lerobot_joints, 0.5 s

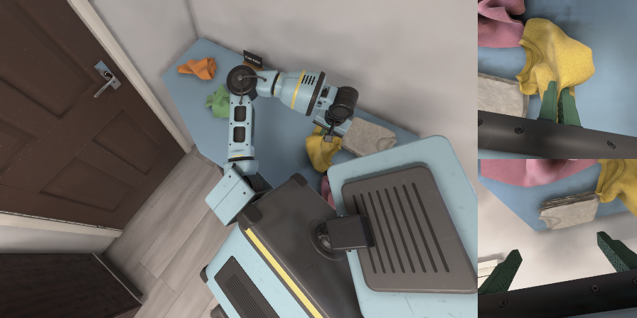R joints 139 13 -87 130 58 -97 103, 435 28 999, 74 18 -64, -24 97 0, 110. L joints 152 49 -105 115 109 -91 77, 453 233 961, 0 5 -100, -24 97 4, 4. Torso joints 323. Base. Camera 2 72 1746, 17 36 -92, 76 -64 -10
{"right_j1.pos": 139.1, "right_j2.pos": 12.7, "right_j3.pos": -86.6, "right_j4.pos": 130.1, "right_j5.pos": 58.2, "right_j6.pos": -96.9, "right_j7.pos": 102.7, "right_grip.pos": 100, "left_j1.pos": 151.6, "left_j2.pos": 49.4, "left_j3.pos": -104.9, "left_j4.pos": 115.5, "left_j5.pos": 108.8, "left_j6.pos": -91.4, "left_j7.pos": 77.3, "left_grip.pos": 4, "t1.pos": 323.1, "forward.pos": 0.0, "left.pos": 0.0, "turn_left.pos": 0.0}

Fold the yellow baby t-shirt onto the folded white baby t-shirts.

{"right_j1.pos": 139.1, "right_j2.pos": 12.7, "right_j3.pos": -86.6, "right_j4.pos": 130.2, "right_j5.pos": 58.2, "right_j6.pos": -96.9, "right_j7.pos": 102.7, "right_grip.pos": 100, "left_j1.pos": 149.4, "left_j2.pos": 55.9, "left_j3.pos": -105.4, "left_j4.pos": 118.8, "left_j5.pos": 105.7, "left_j6.pos": -88.4, "left_j7.pos": 74.7, "left_grip.pos": 5, "t1.pos": 323.0, "forward.pos": 0.2, "left.pos": 0.1, "turn_left.pos": 0.0}
